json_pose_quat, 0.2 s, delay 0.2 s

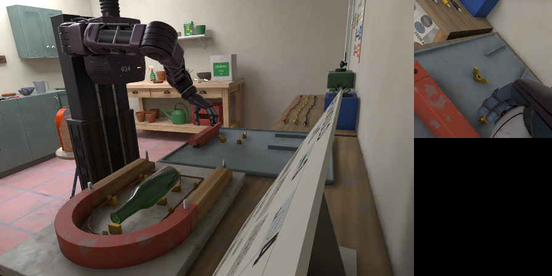R 339 140 75, 1 0 -100, 93 36 1, 45, tips 13 11 104, 17 68 106, 3 68 105, -11 69 102, -23 70 92. Base. Camera 919 -683 321, -55 78 -29, 83 56 -6
{"arm": {"position": [0.339, 0.140, 0.075], "rotation": [0.003, 0.565, 0.825, 0.002], "gripper": 0.045, "thumb": [0.013, 0.011, 0.104], "index": [0.017, 0.068, 0.106], "middle": [0.003, 0.068, 0.105], "ring": [-0.011, 0.069, 0.102], "little": [-0.023, 0.070, 0.092]}, "base": [0.000, 0.000, 0.000]}

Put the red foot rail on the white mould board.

{"arm": {"position": [0.340, 0.140, 0.071], "thumb": [0.013, 0.010, 0.104], "ring": [-0.010, 0.069, 0.102], "little": [-0.024, 0.070, 0.092]}}
